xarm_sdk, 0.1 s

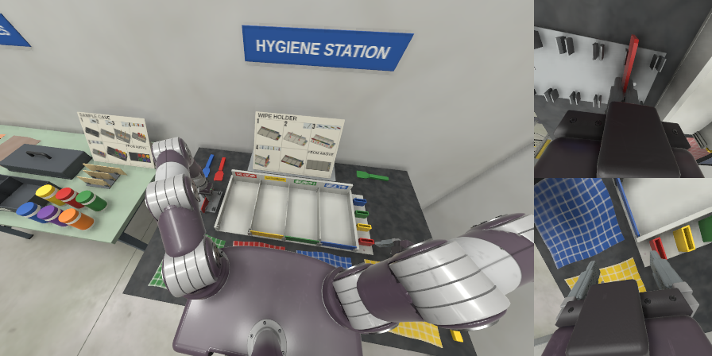R 229 -396 134, 9 42 -90, 98 -21 0, 92. L 429 401 24, -1 -1 -100, 0 -100 1, 7. Base. Camera 14 11 873, 57 9 -82, 16 -99 0
right.set_servo_cartesian([229.0, -396.0, 134.2, -179.9, -25.3, 78.0])
right.set_gripper_position(828)
left.set_servo_cartesian([429.1, 401.5, 24.4, 179.7, 0.6, 0.0])
left.set_gripper_position(67)
base.move(0.0, 0.0, 0.0)

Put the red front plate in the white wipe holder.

right.set_servo_cartesian([229.2, -395.8, 134.2, -179.9, -25.3, 78.0])
left.set_servo_cartesian([429.1, 401.3, 35.1, 179.7, 0.6, -0.1])
left.set_gripper_position(0)
base.move(0.0, 0.1, 0.0)
